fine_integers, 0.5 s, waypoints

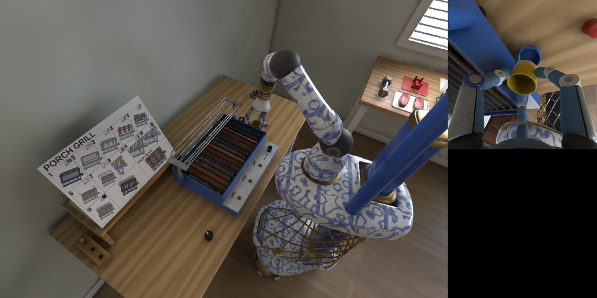R 374 -240 126, 6 25 -97, -97 -22 -12, 45, tips 0 -30 146, 27 16 146, -26 15 146. Base. Camera 303 679 1020, 16 -61 -77, -96 -28 3
37403,-24031,12618,-22835,17921,1546,4508,0,-2975,14612,2685,1619,14617,-2638,1537,14603,0,0,0

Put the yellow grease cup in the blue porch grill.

37354,-24030,9657,-22846,17935,1449,3054,0,-1968,14302,1381,819,14123,-1396,776,14126,1,4,0
